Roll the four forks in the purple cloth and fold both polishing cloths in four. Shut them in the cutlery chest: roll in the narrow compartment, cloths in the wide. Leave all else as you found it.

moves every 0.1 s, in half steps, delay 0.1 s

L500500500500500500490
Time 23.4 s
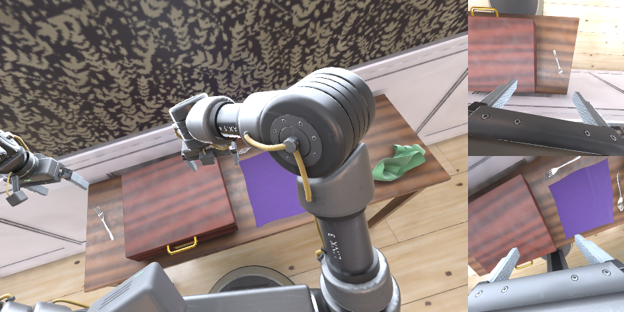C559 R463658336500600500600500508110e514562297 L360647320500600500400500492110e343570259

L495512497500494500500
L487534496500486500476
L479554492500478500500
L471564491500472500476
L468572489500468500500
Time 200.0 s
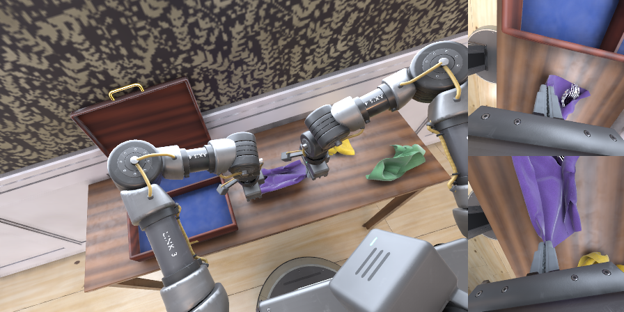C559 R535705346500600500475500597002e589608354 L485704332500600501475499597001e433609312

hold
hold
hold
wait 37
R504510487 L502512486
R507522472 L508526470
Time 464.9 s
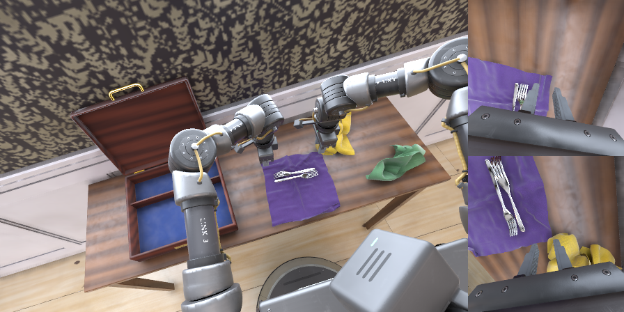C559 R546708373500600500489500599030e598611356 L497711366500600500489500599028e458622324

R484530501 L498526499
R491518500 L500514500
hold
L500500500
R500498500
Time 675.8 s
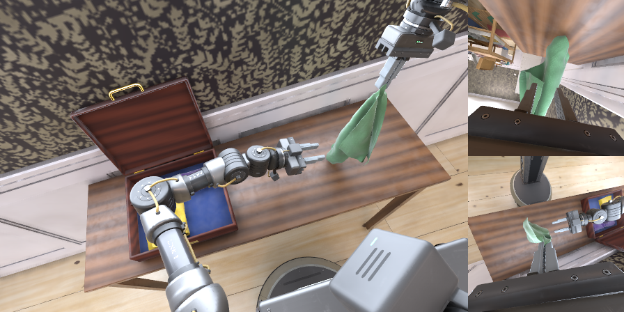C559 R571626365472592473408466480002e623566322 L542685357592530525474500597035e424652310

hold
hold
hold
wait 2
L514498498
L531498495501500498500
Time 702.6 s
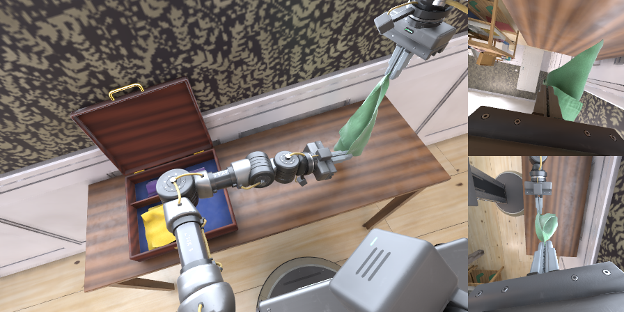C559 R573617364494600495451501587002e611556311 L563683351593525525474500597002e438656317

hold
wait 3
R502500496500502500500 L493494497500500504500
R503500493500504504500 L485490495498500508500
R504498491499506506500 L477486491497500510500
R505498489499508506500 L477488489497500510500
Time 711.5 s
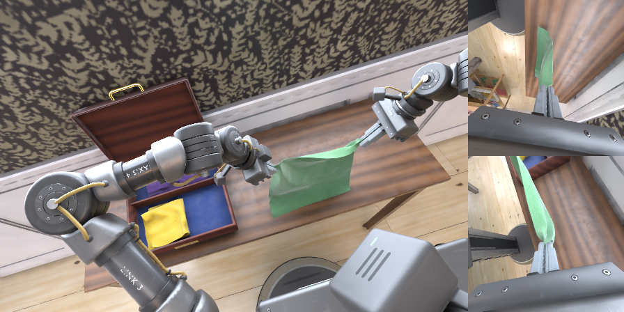C559 R565663349449585486490510599002e659600330 L503661333549586513474500597002e415595291

R491524542 L489522541
R489526541 L490526540
R490532540 L490532540e507516517
R490534540 L490536540
R491536538 L490536540
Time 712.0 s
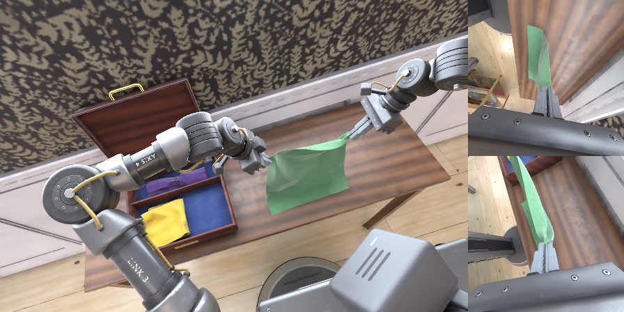C559 R562670359449585486490510599002e653603336 L500669343548587513474500597002e417600296

R491538538e476510522 L491536538
R491538538 L491538538
R490536540 L491538538
R490538540 L490538540
R490538540 L490538540
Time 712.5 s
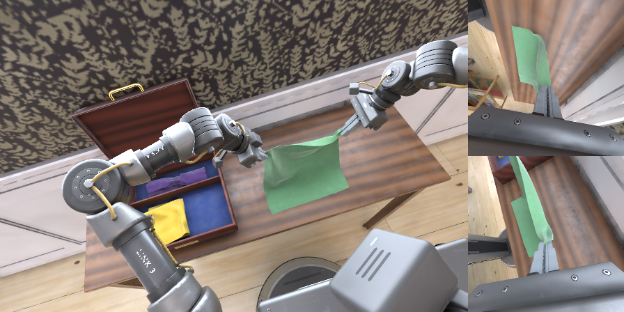C559 R560680369449585486490510599002e647607342 L497678353548586513474500597002e419606301

R489540541 L489538541
R489540541 L491540542
R490538540 L492538540
R491536538 L491536538
R493530532 L492528531
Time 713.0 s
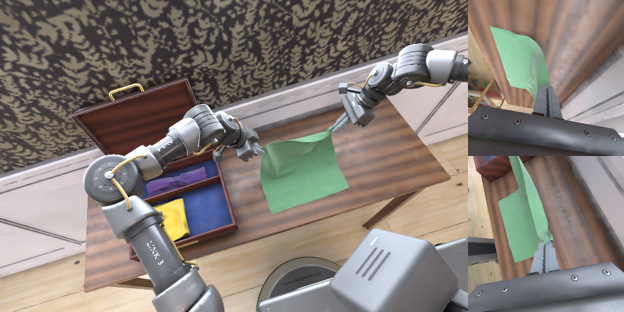C559 R557690379449585486490510599002e640612348 L495688363548586513474500597002e422613306

R495524524 L492524525e511508510
R496512513 L496514513e508502506
R498504504
hold
hold
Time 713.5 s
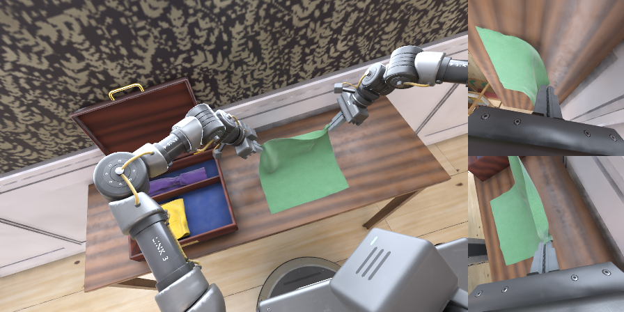C559 R556693383449585487490509599002e637614349 L494691367548586514474499597002e424614308

R500500500
R500500500
R502498492498504499500 L502498492501500503500
R504496478497510501500 L502496477502500505500
R505494467496514500500e529496485 L504494464503500508500
R506492459493518501500e533496482 L505494458503500508500
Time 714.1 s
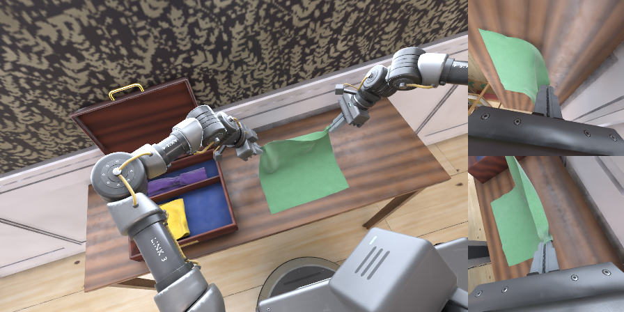C559 R557693379448585488495511599002e641614348 L494691363546588515474497597002e423613307

R507492457493518501500 L506494456505498509500
R507496457493520501500 L505496453504498511500
R508500455493520501500 L505500452506498512500
R509506453493520501500 L508506451507498512500
R510512452493520501500 L506514450509498513500
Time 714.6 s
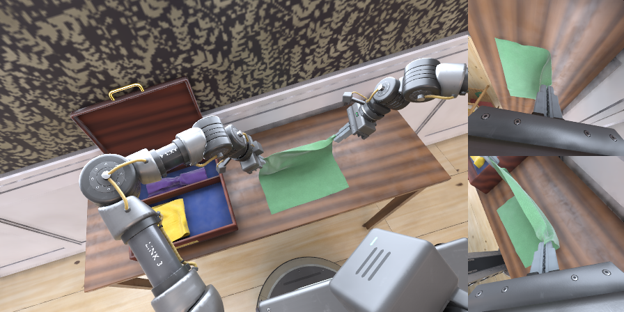C559 R559692368446584492512517598002e650616343 L496691351537591520473490596002e421609304

R511520450492520503500 L509520449509498513500
R511524450492520503500 L509526449509496513500e514488507
R510526452494518504500 L508530451510496511500e525490512
R510526456495518502500 L506530454510498511500
R508528460494518504500 L505530458510498511500
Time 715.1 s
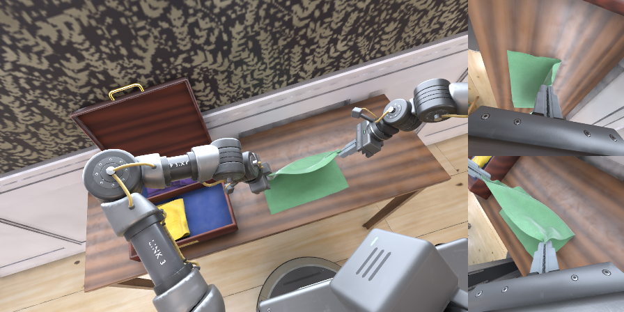C559 R562698356443582497528523593002e658621339 L498697339526592529472479594002e426607306

R507528463494518504500e521520488 L505530462510498511500
R507530463494516504500e519520489 L507532463510496511500
R507532466496516503500e518520491 L506534465508496511500
R507534468496516503500 L503536466508498511500
R508532470494516504500 L504536469508498511500
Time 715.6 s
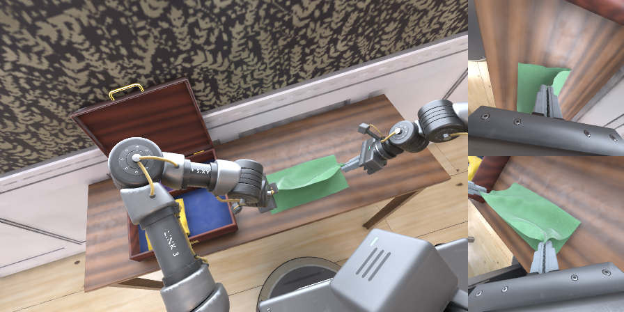C559 R563706347441580502541527587002e662627337 L499705330517592536472469591002e437608313

R508536470494516504500 L504540469510498511500
R508534475496514503500 L504536473508498511500
R506530478497512501500 L504532478506498510500
R503518484497508501500 L501520485505498507500
hold
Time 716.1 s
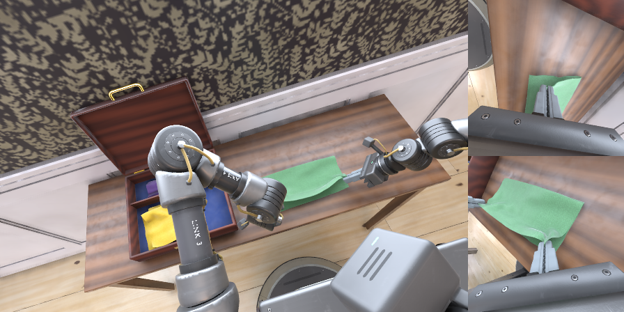C559 R565713342440580506550532581002e664633335 L500713324509590543473461588002e454611320

R501502498 L499502497
hold
hold
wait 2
R501502498503496499500 L501504498
R503506495507492499500 L500508496
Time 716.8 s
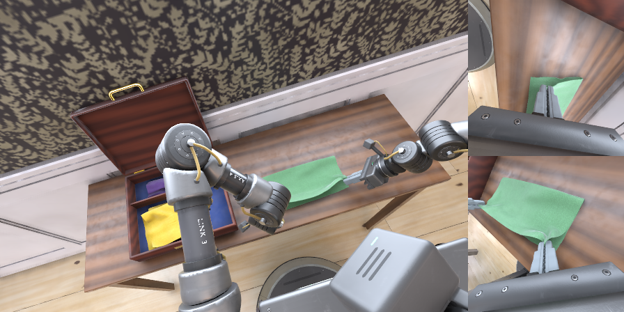C559 R565714341440579506550532581002e665634335 L500714324508590543473460588002e456612321

R503510493510486498500 L499512493499500502500
R504512491512484499500 L499514493
R504512491512484499500 L499514493
R504512491512484499500 L499514493499498502500
R503508493512486499500 L498510495
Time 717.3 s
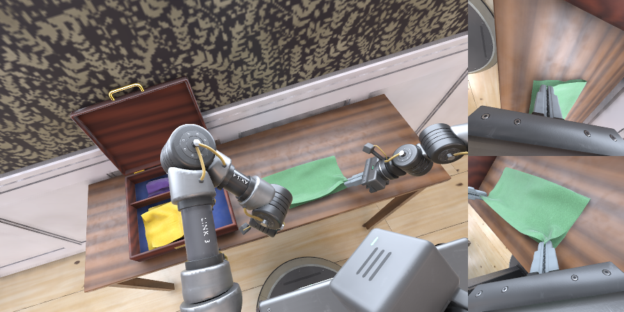C559 R566716339440580506540524589002e666636334 L500717322508590543474461588002e458614322

R503506495509490500500 L500508496
R502504496504494500500 L499506497
hold
hold
hold
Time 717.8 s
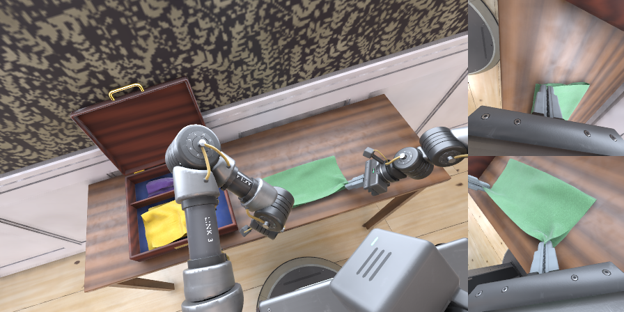C559 R566718339440579506534519592002e666637334 L500719321507590542473461588002e459616323

R501500498500500500510 L500498500500500500510
R501500498500500500506 L501498498500500500506
R501498498500500500506 L501498498500500500509
L499500497
R501498498500500500510 L499500497500500500507
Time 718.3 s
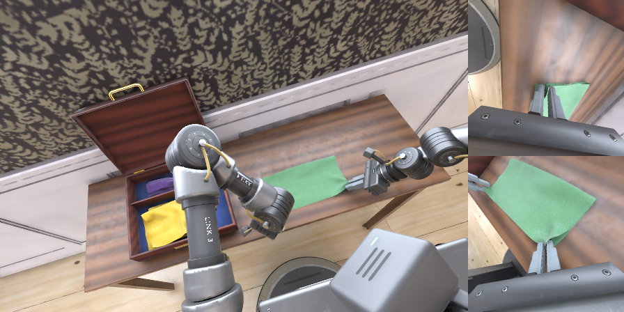C559 R567717338440579506534519592012e666637334 L500718321507590542473461588011e460615323

R502498496 L499500497
R504498495 L500498496
R512496494 L497496488
R520494492500500500504 L496494480496502500504e509484495
R527490491498498499500 L496490476494502499500e509462491
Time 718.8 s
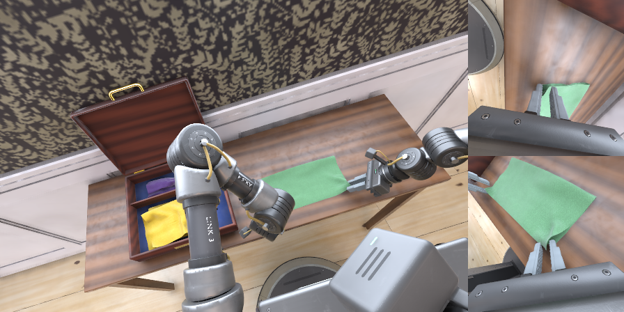C559 R569717337440579506534519592020e669637331 L500718319507591541474462588020e461614322

R530488492498498499503 L495484478490502497503e507446481
R531484499497496496500 L495478487489504499500e478450481
R528480507499494493504 L497472496487508500503e449460478
R525472512499490488500 L496466503484516501500e429466473
R523468513500486487503 L496464505483520503504e432466470
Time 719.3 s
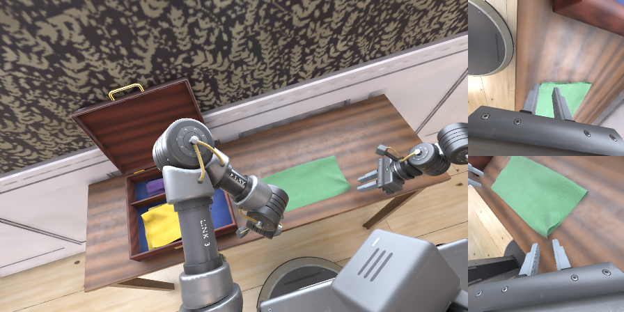C559 R576712337443582502530519593027e673633326 L499712316509594532479471593026e454603317

R523468513502484487500 L498462504485524504500
R524470514501484489500e493466501 L500464504487526505503
R524474516503486490500 L501470507489526504500
R522478515503488490504 L501476507491524505504
R519482516502488492500 L504480511496524505500
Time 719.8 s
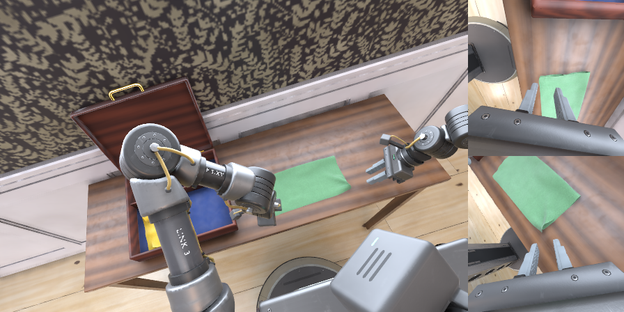C559 R582705341451587497520515597034e673626325 L499704318511598519501481598037e444597311

R520480518503490493500 L509480513497526505503
R523482518503490493500 L513482515497526505500
R522482519503490493500 L515482516497528507504
R520484518503490493500 L516482519497528505500
R517484519504490495504 L516484521497528505504
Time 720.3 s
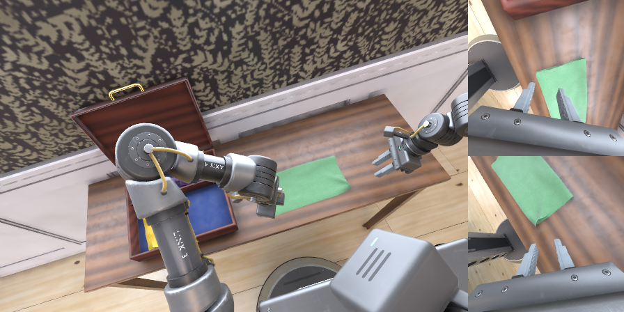C559 R587700346456590495512511599034e673622325 L502699321510599514525484596044e445594310

R517484519503492495500 L519486520497530505500
R517484519503492495505 L521486521497530505503e526488501
R518486518503490495500 L521488521497530505500
R519488516504490495500 L521490521498530504504
R516488517504490495500 L522494519500530504500
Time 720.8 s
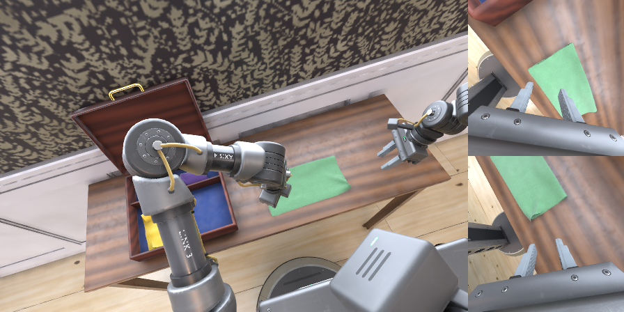C559 R592697350460592494504508600039e672620325 L507696327509599509549488586055e451592311

R516488517504490495503 L522496519500530504504
R516488517503488495500 L524500520498530504500
R517490515503488495500 L523502522498530504505
R515490514504488495500 L525502521498534504500
R515490514504486495504 L529502523498536504505
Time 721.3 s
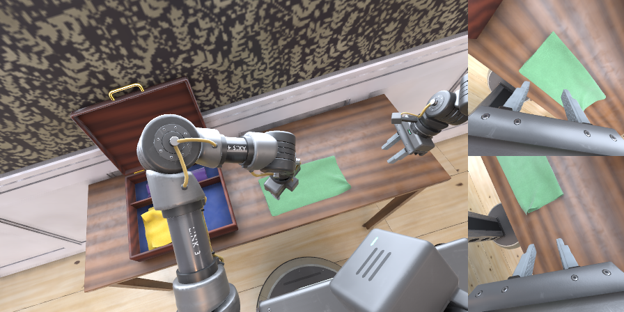C559 R596694354465593493494505600042e672618325 L512696332507600505571491570064e457592313

R516490512504486495500 L533504524498536504500e545500508
R517490515504486497500 L533506524500536504505
R515492514504486497500 L531506524500534504500
R514492513504486497503 L529506523499532502504
R513492511504488497500 L527506522499530502500
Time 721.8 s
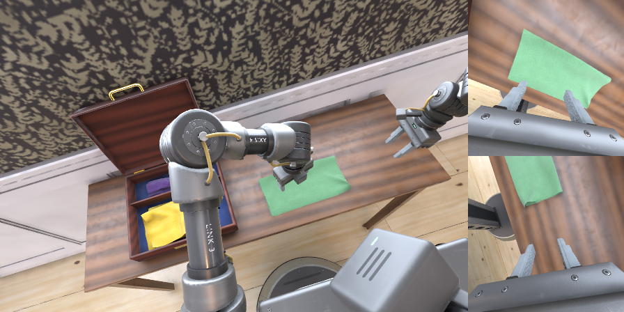C559 R600692358468594492482502598049e670616325 L520697338505600502589495545078e468593315

R511492510504490497500 L526504519499528502500
R510494507504490497500 L524504516499524502500
R508496506503492499500 L518502513499520502500
R505496504 L509502509500512500500
L504500502500504500503
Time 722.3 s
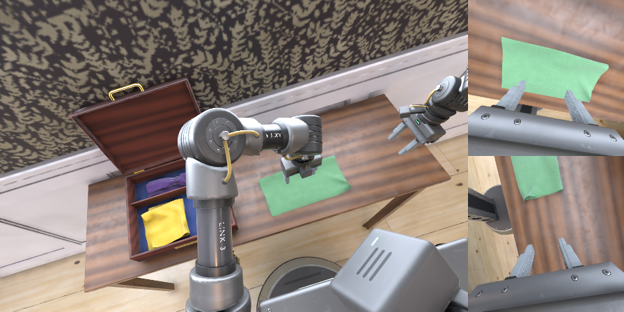C559 R602690360470595492475500597049e670615325 L525698342504600500596496527078e475595316

R500498500501500498500
hold
hold
hold
hold
L505520503
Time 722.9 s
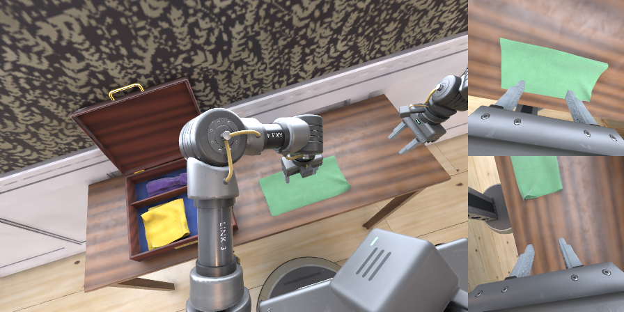C559 R603690360470595492475500597049e670615326 L526698342504600500596496527081e475595316

L512542503499500502497
L517562506498500504500
L519566507500498504500e526562524
Re498494499 L515562505e520562523
L512552503501500503500e511556519
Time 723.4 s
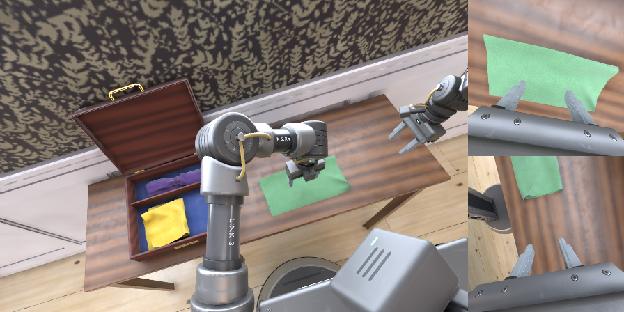C559 R603690360470595492475500597049e670615325 L530712343502600500596499528078e481607321

L504540502e507546514
L503532499e499538511
L502526501
L503522499
L501518498
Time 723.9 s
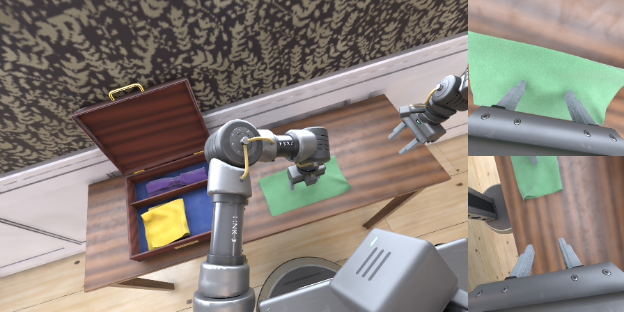C559 R603690360470595492475500597049e670614325 L530720344501600500596500528078e482616324

L500512500e500520504
L500508500e498516504
Le499508502
L500504500500500500500
hold
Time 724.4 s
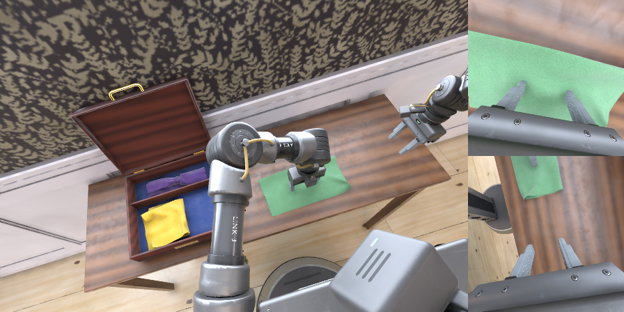C559 R603690360470595493475500597049e670614325 L530721344500600500596500528078e482618324

hold
L500504500500500500494
hold
hold
hold
L500504500500500500494
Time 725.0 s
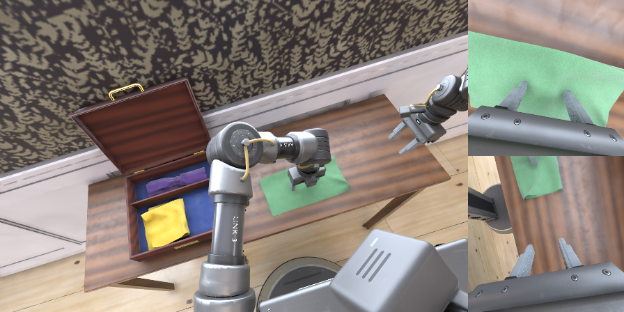C559 R603690360470595492475500597049e670614325 L530721344500600500596500528072e482618324

hold
hold
hold
L500504500498500499493
hold
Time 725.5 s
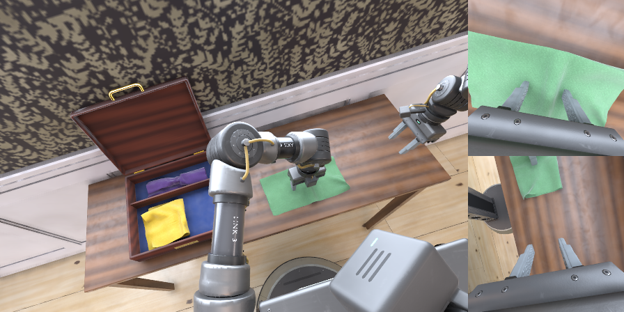C559 R603690360470595493475500597049e670614325 L530721344500600500596500528061e482618324

hold
hold
L500504500500500500494
hold
hold
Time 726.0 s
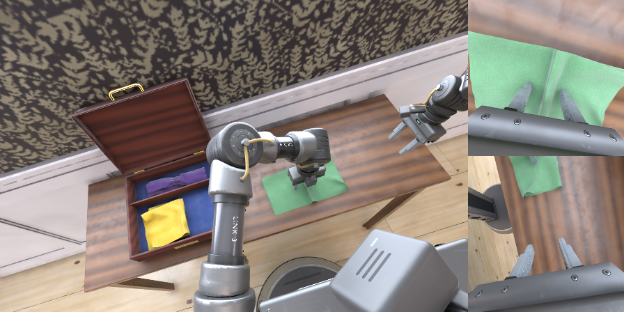C559 R603690360470595493475500597049e670614325 L531721344500600500596500528054e482618324

hold
L498504499500500500494
hold
L500504500500500500497
hold
L500504500500500500496
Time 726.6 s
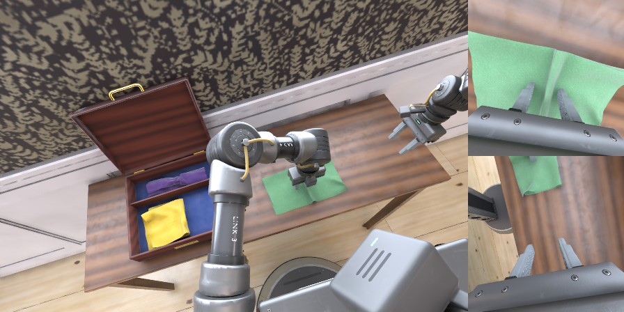C559 R603690360470595492475500597049e670614325 L530721344500600500596500528046e482618324

hold
hold
hold
L498504499500500500493
hold
hold
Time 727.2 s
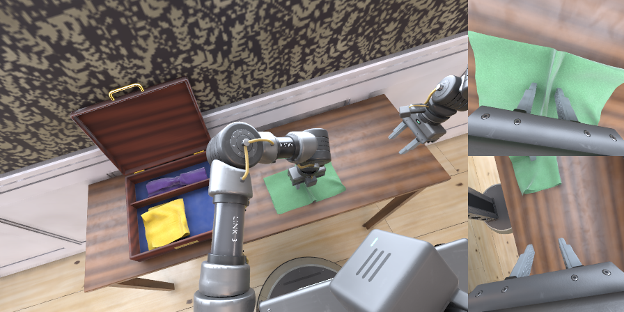C559 R603690360470595492475500597049e670614325 L530721344500600500596500528036e482618324

L500504500
L500504500500500500494
hold
hold
hold
L498504499498500499493
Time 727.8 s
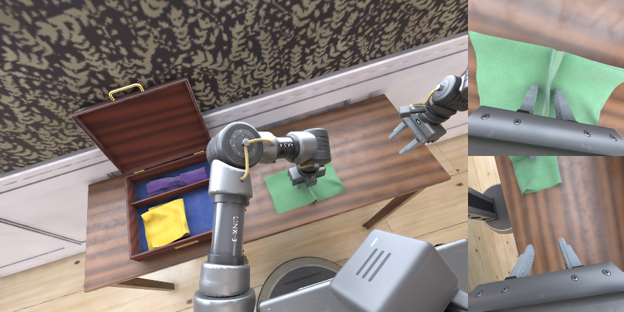C559 R603690360470595492475500597049e670614325 L530721344500600500596500528031e482618324

hold
hold
L500504500
L500504500500500500493
hold
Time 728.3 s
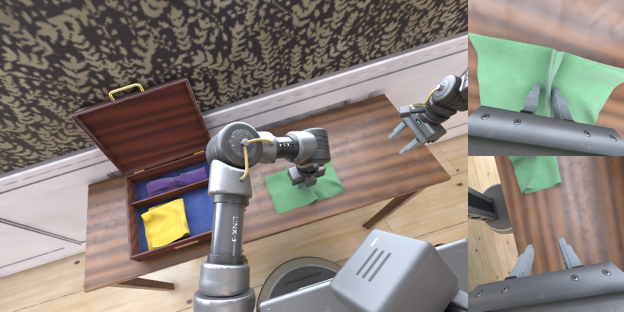C559 R603690360470595492475500597049e670614325 L530721344500600500596500528018e482618324

hold
hold
L500504500500500500494
hold
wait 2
L500504500500500500495
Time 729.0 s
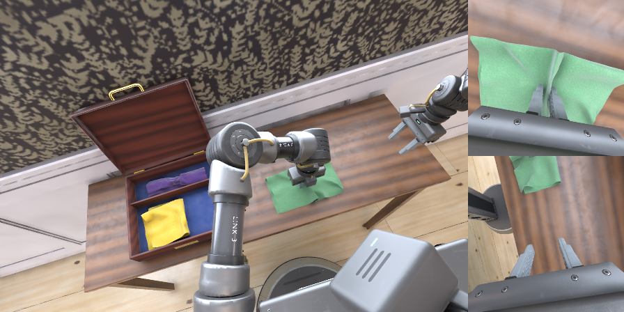C559 R603690360470595493475500597049e670614325 L530721344500600500596500528013e482618324

hold
L500504500500500500497
hold
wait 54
L500494500
L500484500
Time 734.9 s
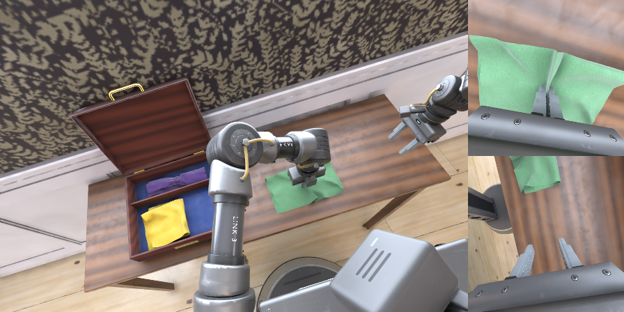C559 R603690360470595492475500597049e670614325 L530721344500600500596500528003e482618324

L500472500
L498466499
L499464497
L501462498
L500458500
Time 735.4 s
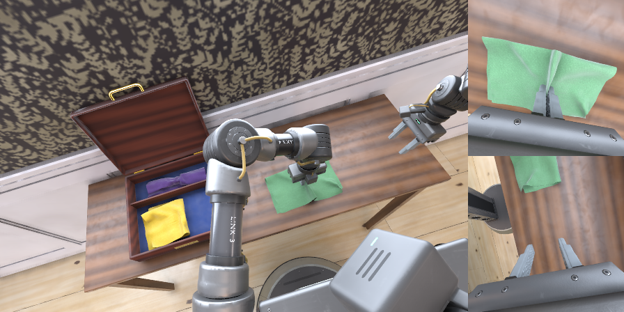C559 R603690360470595492475500597049e670614325 L530714344500600500596500528003e481612323

L499454502
L498450499
L498446499
L501444498
L500444500
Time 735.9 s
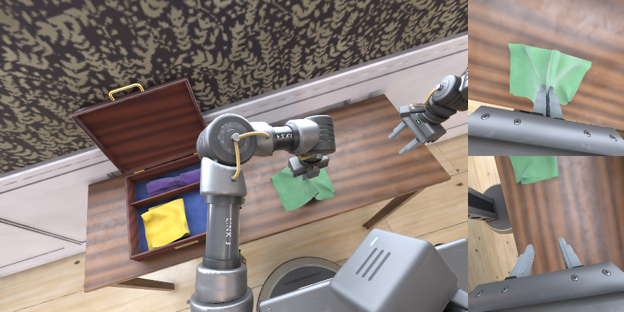C559 R602690360470595492475500597049e670614325 L530701344500600500596500528003e479603320

L500446500
L498448499
L492448498
L484450497
L473452496500502500500
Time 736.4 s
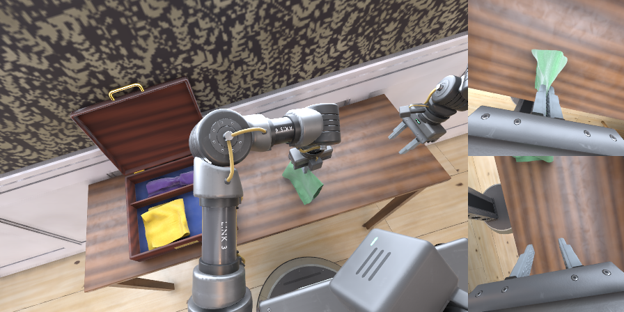C559 R603690360470595492475500597049e670614325 L529688343500600500596500528003e477595316

L465456494e470462479
L464462496
L469468496
L483480498
L494492499
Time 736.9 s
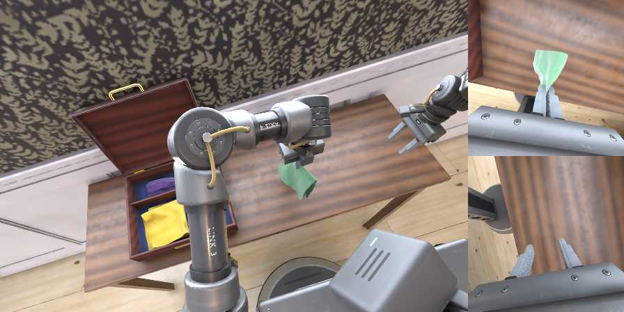C559 R602690360470595492475500597049e670614325 L522678342501600500596499527003e470588312

hold
hold
hold
hold
hold
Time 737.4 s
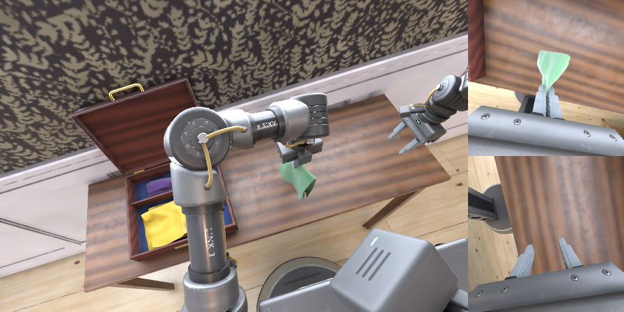C559 R603690360470595492475500597049e670614325 L522678342500600500596500527003e470588312

hold
hold
hold
hold
hold
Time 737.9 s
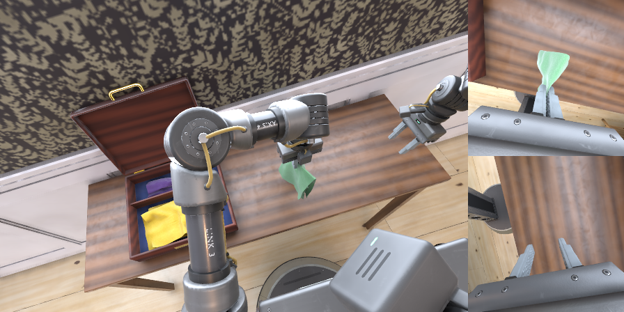C559 R603690360470595492475500597049e670614325 L522678342500600500596500527003e470588312

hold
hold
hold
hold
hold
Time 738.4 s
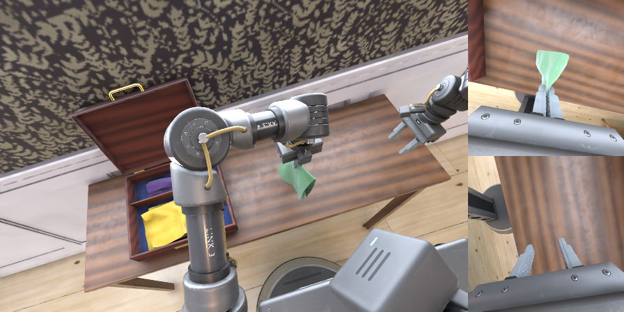C559 R603690360470595492475500597049e670614325 L522678342500600500596500527003e470588312

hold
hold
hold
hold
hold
